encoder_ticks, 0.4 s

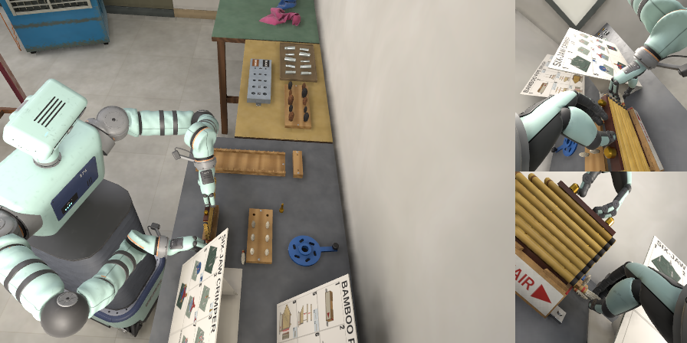R joints 107 43 -106 122 20 -87 148, 546 25 62, 57 32 -76, 72 26 64, 7, tips 12 29 104, 17 48 105, 3 48 105. L joints 74 55 -24 114 117 -113 52, 511 134 172, -4 4 -100, -64 77 6, 21, tips 13 -23 105, 18 -56 105, 4 -56 105. Torso joints 138. Base. Camera 837 -374 1063, -20 59 -78, 93 37 5
3264,2539,840,3437,2276,1056,3734,7,12,29,104,17,48,105,3,48,105,2891,2671,1776,3346,3380,762,2641,21,13,-23,105,18,-56,105,4,-56,105,138,0,0,2048

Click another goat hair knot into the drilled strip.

3265,2531,846,3430,2283,1056,3730,0,14,41,100,17,39,102,4,45,103,2887,2667,1769,3344,3374,760,2640,28,13,-22,105,19,-69,107,4,-56,105,137,0,0,2048
